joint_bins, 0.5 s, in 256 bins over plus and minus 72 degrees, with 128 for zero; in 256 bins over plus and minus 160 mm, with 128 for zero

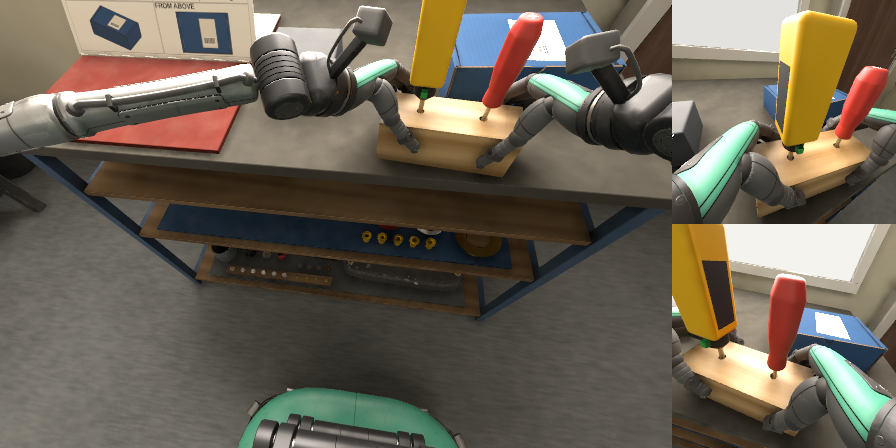R joints 52 61 -37 124 48 -57 67, 571 -148 801, 14 48 -87, 99 -10 10, 65, tips 15 2 126, 21 82 125, 4 82 125, -12 81 122, -28 80 109. L joints 95 43 -87 108 52 -33 86, 583 -45 809, -4 -69 -72, -99 14 -7, 65, tips 16 -3 126, 21 -83 125, 5 -83 125, -13 -82 122, -27 -81 109. Torso joints 110. Base. Head 8 41. Camera 214 11 1119, 50 10 -86, 13 -99 -4

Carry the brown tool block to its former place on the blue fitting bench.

128 128 128 128 127 127 129 181 132 106 129 128 144 130 128 138 130 128 134 129 128 129 128 128 128 129 128 127 128 129 182 129 149 128 128 110 130 128 119 130 128 123 128 128 126 127 128 128 128 128 128 128
